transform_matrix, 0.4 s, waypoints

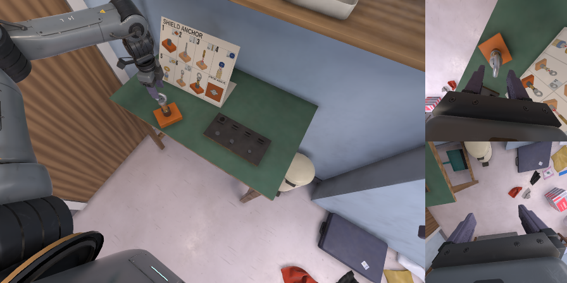R 448 -437 333, 1 1 -100, 1 -100 -1, 94. L 494 490 205, 0 0 -100, 93 37 0, 49. Base. Head 33 66. Camera 210 32 770, 34 22 -91, 54 -84 0
right matrix: 1.000 0.014 0.013 0.448 0.014 -1.000 0.013 -0.437 0.013 -0.012 -1.000 0.333; gripper: 0.094
left matrix: -0.368 0.930 0.001 0.494 0.930 0.368 0.001 0.490 0.000 0.001 -1.000 0.205; gripper: 0.049
base: 0.000 0.000 0.000
head: 0.576 1.149

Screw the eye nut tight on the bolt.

left matrix: -0.368 0.930 -0.002 0.460 0.930 0.368 0.000 0.472 0.001 -0.001 -1.000 0.253
